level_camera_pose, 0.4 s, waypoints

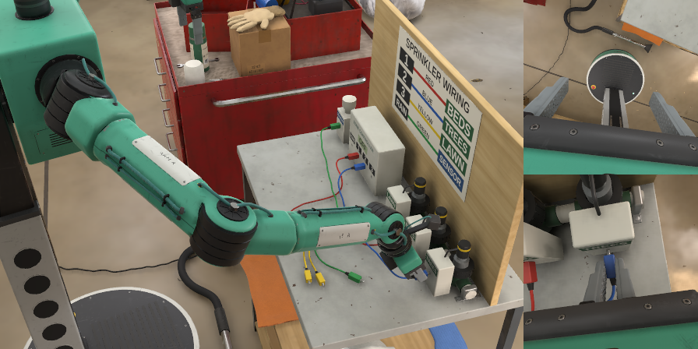R 308 1110 1022, 48 87 12, 25 0 -97, 13. L -216 776 1585, 0 100 0, 41 0 -91, 110. Base. Camera 1167, -2 62 78, 100 4 0
R577778506548587512525500403013 L446694646500600500541500409110 B500500500

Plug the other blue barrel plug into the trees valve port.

R580777506548587513526500403000
